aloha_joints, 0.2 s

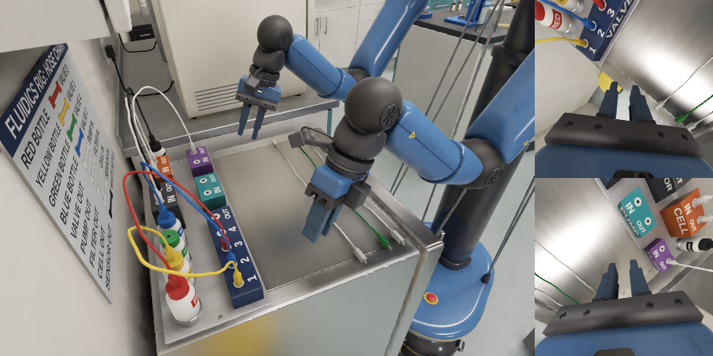R joints -14 33 100 -5 -112 126, 632 -96 138, 36 0 -93, 85 -41 33, 23. L joints 2 27 105 0 -111 114, 614 235 112, 35 1 -94, -84 -43 -32, 23. Torso joints 631. Base. Camera 795 562 517, -23 -75 -62, -94 34 -7
[0.037, 0.463, 1.838, 0.001, -1.942, 1.982, 0.25, -0.248, 0.568, 1.744, -0.094, -1.947, 2.195, 0.25, 0.631, 0.000, 0.000, 0.000]

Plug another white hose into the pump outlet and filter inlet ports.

[-0.019, 0.411, 1.907, -0.140, -1.979, 1.863, 0.25, -0.253, 0.485, 1.837, -0.206, -1.984, 2.035, 0.25, 0.631, 0.000, 0.000, 0.000]
